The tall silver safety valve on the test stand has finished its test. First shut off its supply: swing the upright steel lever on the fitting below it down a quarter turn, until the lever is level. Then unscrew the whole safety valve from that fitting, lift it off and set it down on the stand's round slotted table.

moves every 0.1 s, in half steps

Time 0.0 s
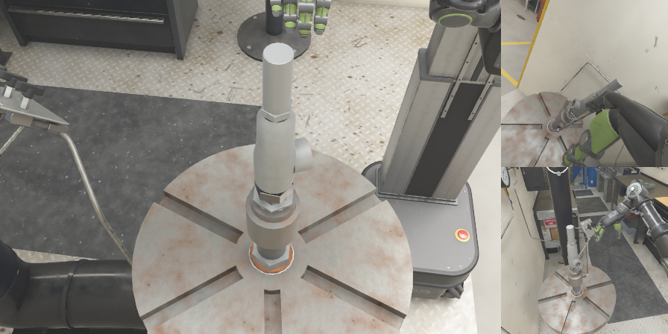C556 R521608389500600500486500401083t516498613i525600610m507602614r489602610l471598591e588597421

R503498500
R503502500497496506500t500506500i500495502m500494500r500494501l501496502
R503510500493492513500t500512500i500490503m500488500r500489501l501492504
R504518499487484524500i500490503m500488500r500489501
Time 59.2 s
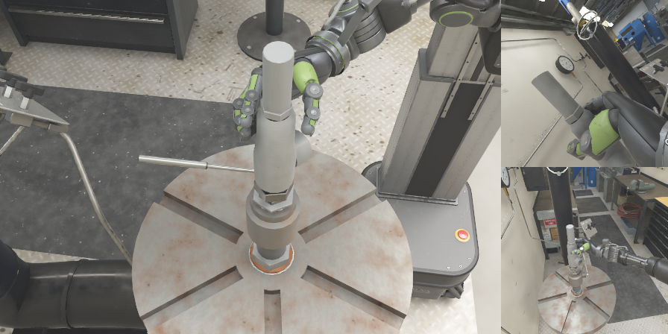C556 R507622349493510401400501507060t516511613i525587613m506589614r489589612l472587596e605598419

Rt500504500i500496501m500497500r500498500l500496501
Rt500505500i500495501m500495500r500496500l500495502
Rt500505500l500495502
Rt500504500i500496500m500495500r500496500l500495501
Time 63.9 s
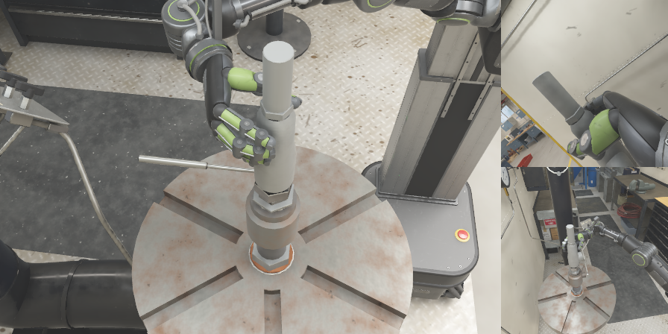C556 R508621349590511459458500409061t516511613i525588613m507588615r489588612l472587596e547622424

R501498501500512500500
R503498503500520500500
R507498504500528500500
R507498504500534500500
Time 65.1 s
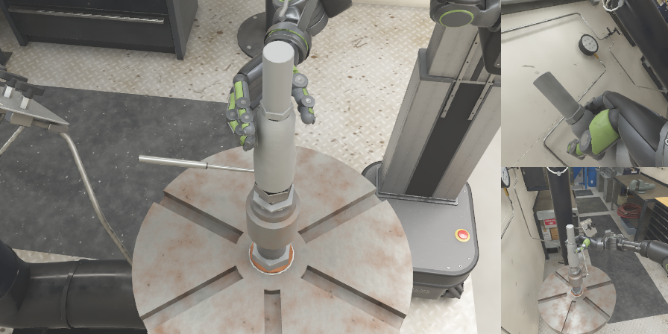C556 R507621349527510404404500472061t516511613i525588613m507589615r489588612l472587596e589595424

R508500500500554500500e586506483
R509502497500542500500
R506502497500532500500
R504500496500518500500
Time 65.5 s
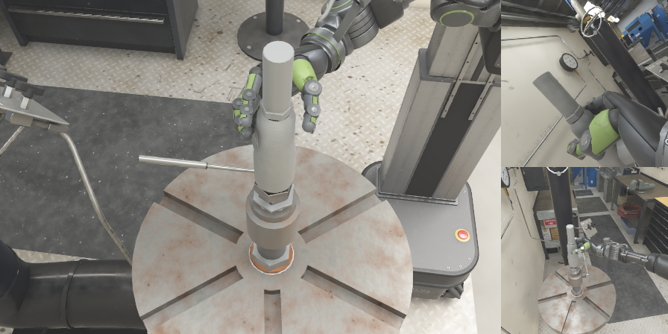C556 R508621349497511401400500503061t516511613i525588613m507589615r489588612l472587596e603597421

R503498497
hold
hold
hold
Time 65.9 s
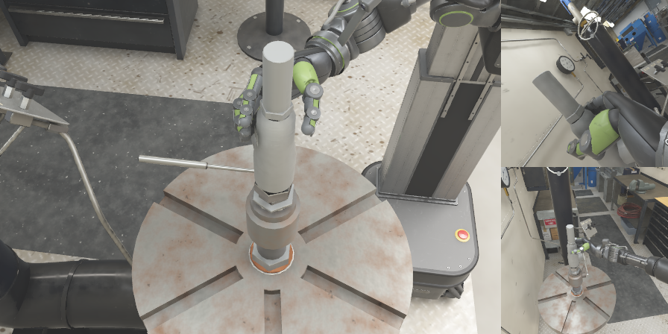C556 R507622349494511401400500506061t516511613i525588613m507589615r489588612l472587596e605598420

Rt500504500i500501500m500497500r500499500l500497501
Rt500505500i500499500m500495500r500497500l500495502
Rt500505500
Rt500504500m500495500r500497500l500495501
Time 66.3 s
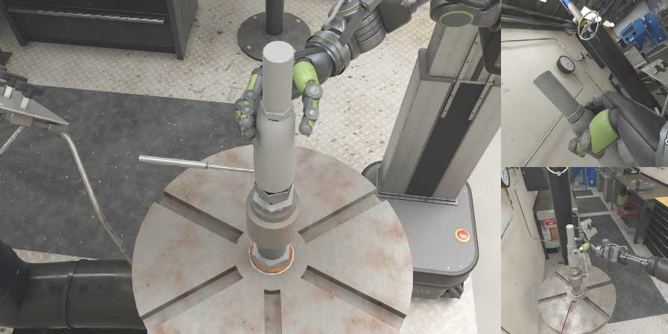C556 R508621349494511401400500506054t516516613i525587613m507584615r489586612l472583597e605598420

Rt500504500m500495500r500497500l500496501
Rt500504500i500501500m500495500r500497500
Rt500504500m500495500r500497500l500503499
Rt500504500m500499500r500497500
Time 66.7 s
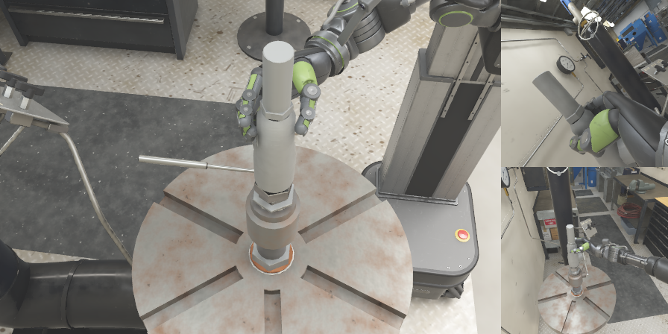C556 R507621349494510401400500506048t516520614i525588613m507580615r489583612l472581597e605598420

Rt500504500r500497500
Rt500499500r500501500l500504499
Rl500504499
hold
Rr500501500l500502499
hold
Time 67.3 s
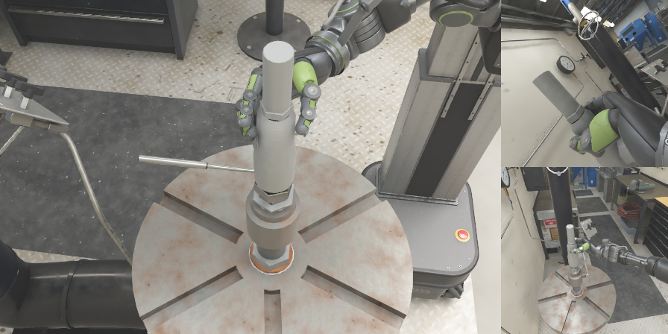C556 R507621349494511401400500506049t516519614i525588613m507581615r489584612l472587596e605598420

Rt500506499i500501500m500498499l500499500
Rt501512498i500498500m500496499l499498501
Rt501518496i499495501m500494499r500499500l499498501
Rl499498501
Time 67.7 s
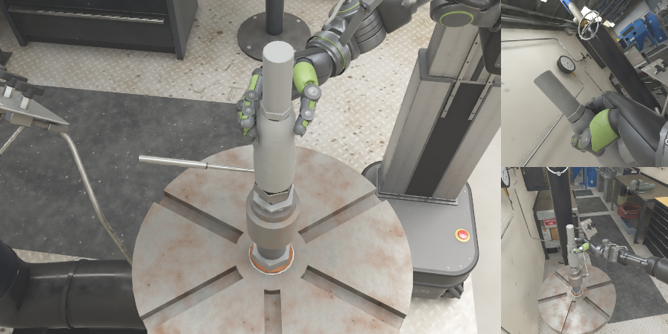C556 R508621348494511401400499506044t516524613i525586613m507581614r489584612l472583597e605598420

R500498503499498499500i500496501m500492499l500499500
R500498503499490499500t502515496i500496500m500490498
R499498501500478500500t502516496l500499500
R499498501500464500500m499490499r500498500l500498501
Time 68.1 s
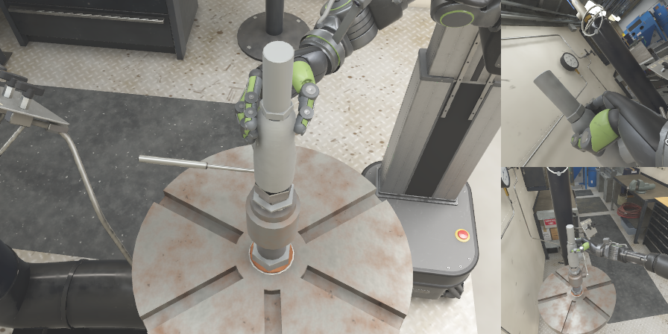C556 R508621348503511401400499497042t516523613i525582613m507580614r489584612l472582598e601596422

R496496501500452500500i500499500r500499500e421490519
R494496500499442499500e409504507
R496498499500434500500m500491499l500501500
R496498499500430500500m500492499r500499500
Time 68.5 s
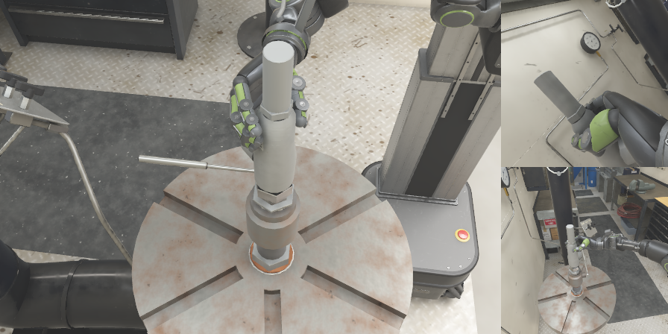C556 R508621348536510407407499464042t516523613i524582613m506580615r489584612l472582598e584596425

R494498497500430500500i500499501
R494498497501432499500
R496500496501432499500r500499500l500499500
R496500496500440500500i500497500m500493499
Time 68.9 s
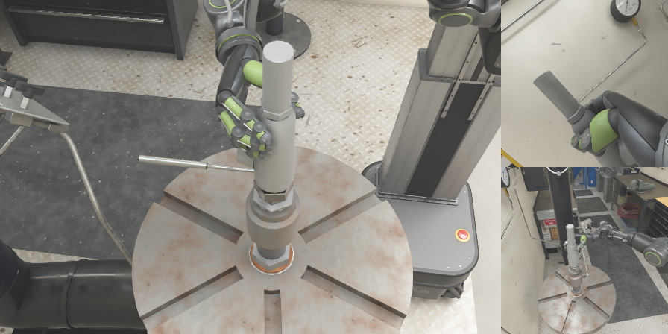C556 R508621349577511437437500422042t515522613i525583614m506579615r489583612l472582597e563605425

R496500496500448500500i500498500r500499500
R497500497500462500500t503518496l500503499
R499500499500472500500r500499500l500504499
hold
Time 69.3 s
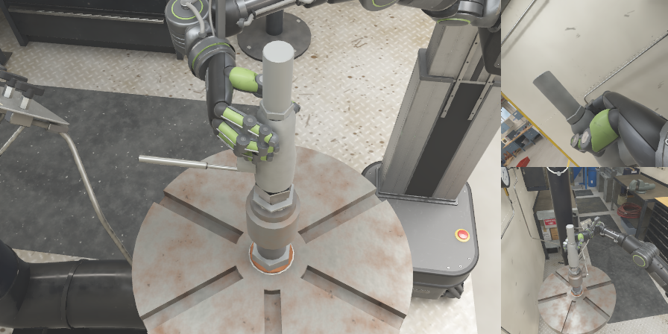C556 R508621349590511458458500409043t516522613i525582614m506579615r489582612l472584597e549620423

Rl500503499
hold
hold
Rt502513497i500499500m500496499l500501500e493502507
Rt500504499i499500500m500499500l500499500
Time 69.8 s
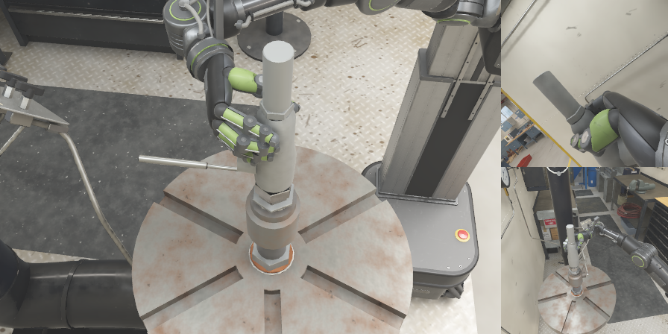C556 R508621349590511458458500409043t516522613i525582614m506579615r489582612l472587596e547622423

R499498501t500499500i500501500m500501500r500501500l500499500
Rt500499500i500502500m500501500r500502500l500501500
Rt500499500i500503500m500502500r500503500
Rt500498500i500503500m500503500r500503500l500503499
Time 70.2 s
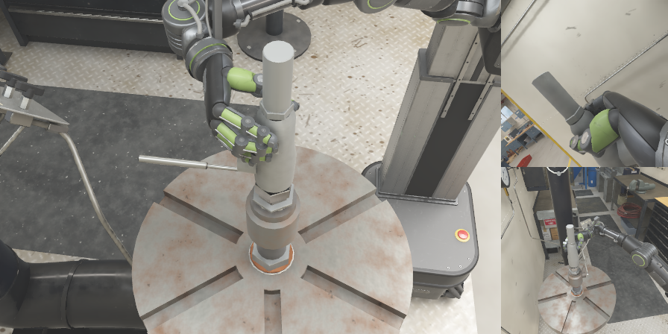C556 R508621349590511458458500409046t516519614i525583614m506580615r489583612l472587596e547622424

Rt500494500i500506499m500507500r500507500l500505498
Rt500491500i500506499m500508500r500507500l500505498
R506498500t500493500i500503500r500504500l499505498
Rt500497500r500500499
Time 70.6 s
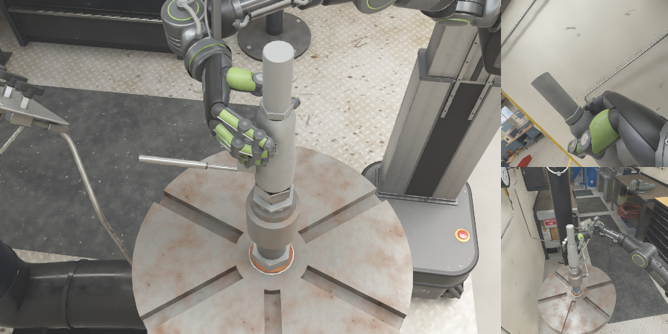C556 R507621349590511458458500409061t516512614i525590613m506588615r489591612l472592594e547622424

Rr500498500l499500500
R504498501500508500500r500499500l500498501
R504498501499516499500l501497501
R506498503500524500500l501497501
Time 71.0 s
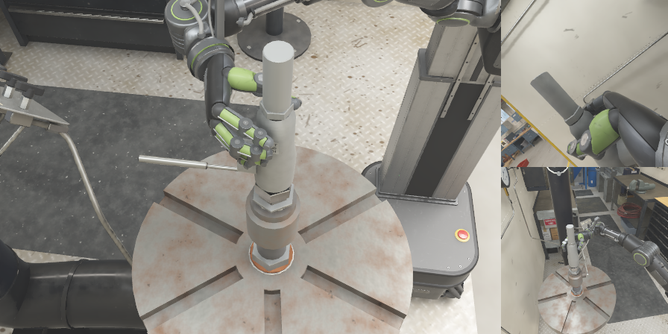C556 R507621348589510455455500411061t516511614i525587613m506589615r489589612l471592594e550618424

R507498504500530500500l500497501e542436523
R507498504501538501500l500498501e553434526
R507498504500544500500l500498501e571436512
R507496504501550501500e585442498
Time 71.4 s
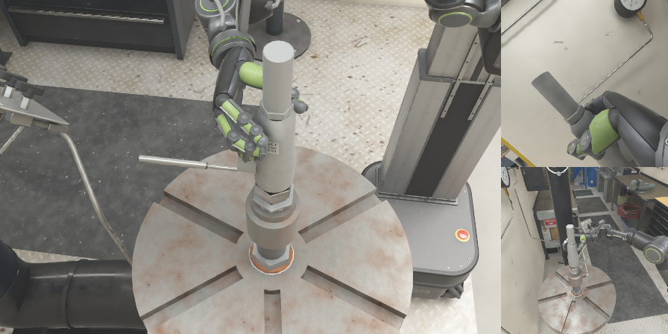C556 R507621348574510434433500425061t516511614i525587613m506589615r489589612l472588595e560605428

R508496503501556501500l500500501e589444505
R508498503500560500500
R510500504500564500500
R508500503500564500500
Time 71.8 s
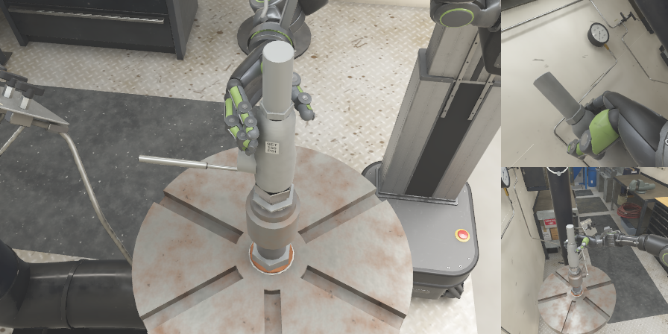C556 R507621348542510410410500457061t516511614i525587613m506589615r489589612l472587596e579595429

R510500502501564499500
R508500500501556499500
R507502499501548499500
R506502497500536500500
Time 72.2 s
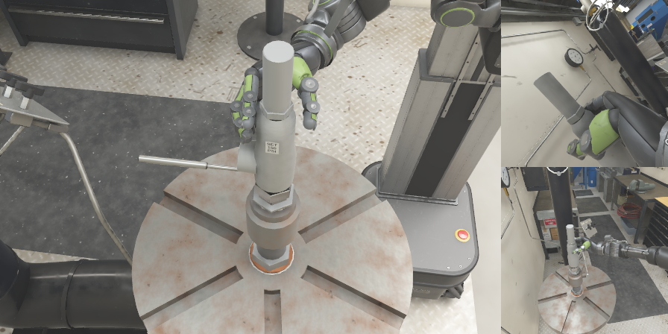C556 R508621349505510401400500495061t516511614i525587613m506589615r489589612l472587596e597594426

R504500499500526500500
hold
R504498499500504500500
hold
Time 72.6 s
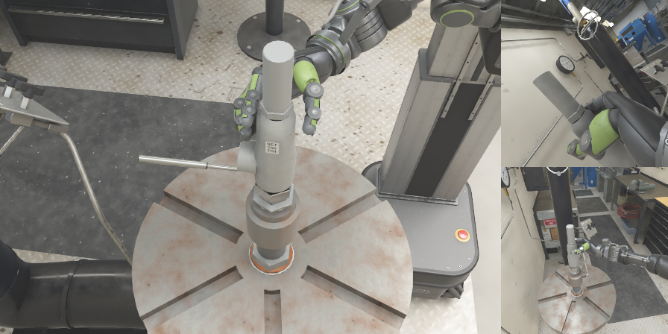C556 R507621349493511401400500507061t516511614i525587613m506589615r489589612l472587596e603596423

hold
Rt500503500i500496501m500497500r500498500l500497501
Rt500504500i500495501m500496500r500496500l500495502
Rt500504500m500496500
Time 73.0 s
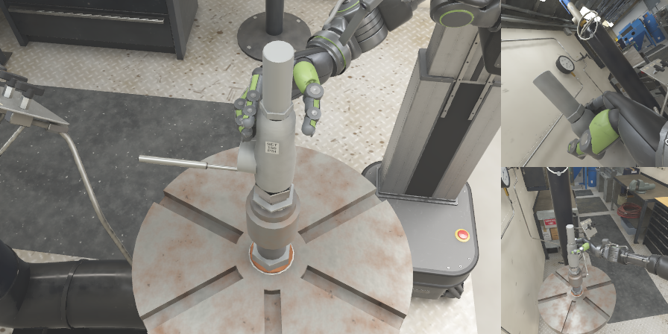C556 R508621349493511401400500507057t516513614i525585613m506587615r489587612l472584597e604596422

Rt500504500i500496501m500495500r500496500l500495501
Rt500504500i500501500m500495500r500496500
Rt500504500m500495500r500496500l500502500
Rt500504500m500495500r500496500l500504499
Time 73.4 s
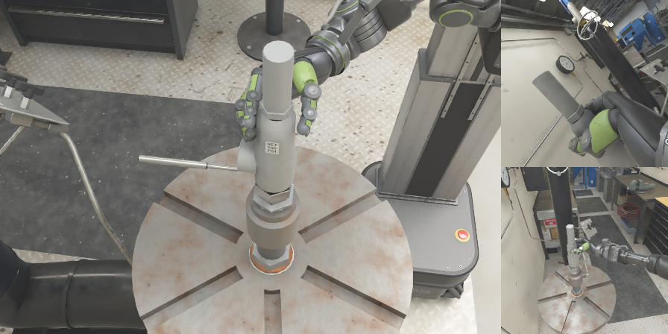C556 R507621349494511401400500507049t516517614i525583614m506582615r489583612l472581598e604596422

Rt500505500m500495500r500501500
Rt500505500m500499500l500502499
Rt500505500
Rt501504499i500497500m500497499l500502500
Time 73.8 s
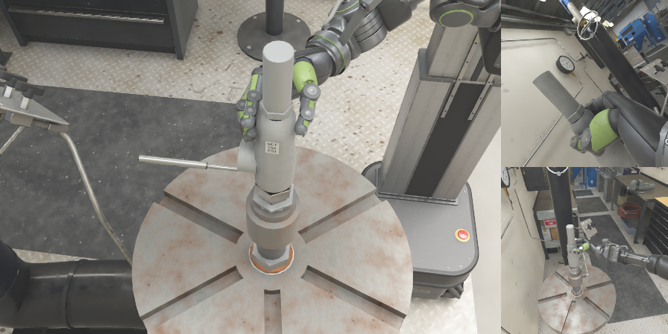C556 R507621349494511401400500506046t516521614i525584613m506581615r489584612l472585597e604596422

Rt501510498i500494501m500494499r500499500l500504499
Rt502516496i500491501m500491499r500498500
Rm500492499l500499500
R503498500500498500500t501517496m500491499r500498500l500499500
R501498501500488500500r500497500l499500500
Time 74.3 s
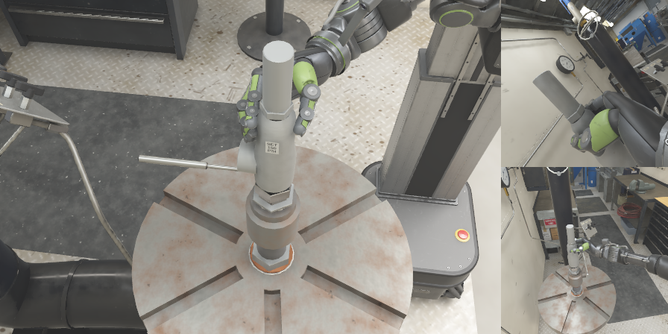C556 R507621348494511401400500506042t516522613i525581614m507580615r489584611l472587596e603596422

R501496501500478500500l499503499e459488521
R499496501499464501500l500504499e440488522
R497496500499452501500e429496508
R497496500499442501500e418508491
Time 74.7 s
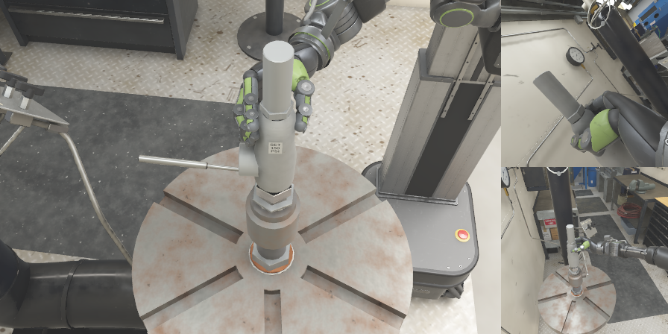C556 R507621348511510401401500489042t516522613i525581614m507579615r489583611l471590595e593594426

R496496499500434500500
R497498497500432500500
R496498499500430500500
R496498496500432500500t503518495r500498500l500499500
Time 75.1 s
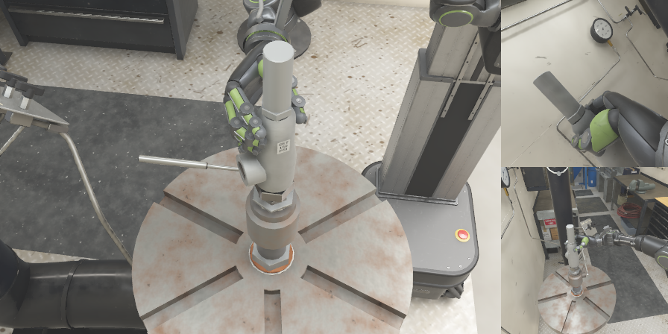C556 R508621348552510415415500448041t515522613i525580614m507579615r489583611l472590595e573599426

R496498496500434500500
R496498496499440501500
R497498497499450501500t504518496m500494499r500498500l499498501
R500500497500462500500
